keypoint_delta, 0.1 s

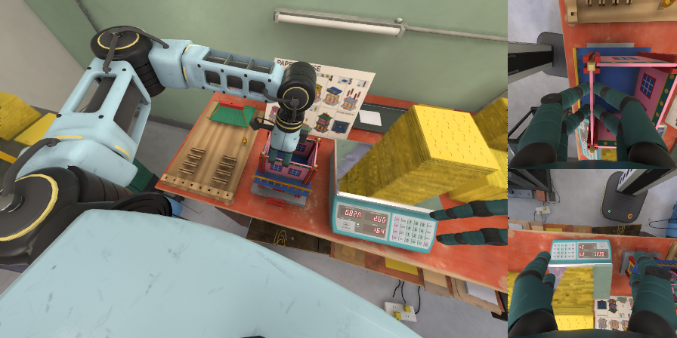R 360 272 39, 0 100 0, -98 0 22, 112, tips 19 -66 131, 19 66 131, -19 66 131, -19 -66 131. L 75 415 273, -2 100 -5, 30 5 95, 0, tips 18 6 131, 19 -8 131, -19 -7 131, -19 6 130. Base. Head 25 60. Camera 1468, 0 87 50, 100 0 0

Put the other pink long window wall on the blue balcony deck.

R500500500500500500500500500t500500500i500500500m500500500r500500500 L500500500t500502500i500498500m500498500r500502500 B500500500
